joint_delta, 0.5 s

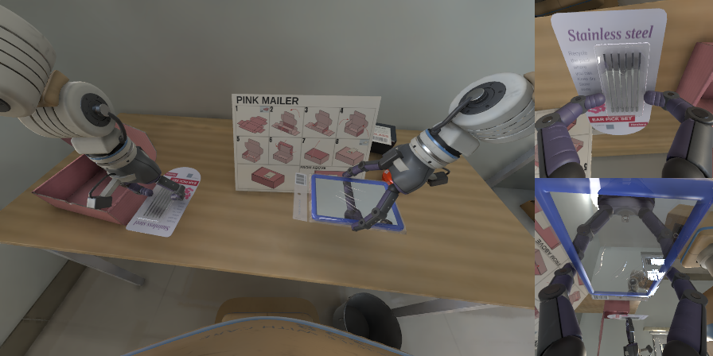R joints 123 52 -104 129 -60 22 3, 331 -189 172, 6 42 -90, -99 13 0, 119, tips 0 -72 147, 0 64 147. L joints 131 37 -115 128 -69 16 79, 350 240 152, 14 -2 -99, 17 98 1, 47, tips 0 33 132, 0 -31 132. Torso joints 437. Base. Head 0 49. Camera 104 -4 503, 65 0 -76, 0 -100 0

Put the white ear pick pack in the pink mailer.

R500501500500500501499485t500518504i500470502 L500499501500500500501485t500491497i500514495 B512606484 E500500
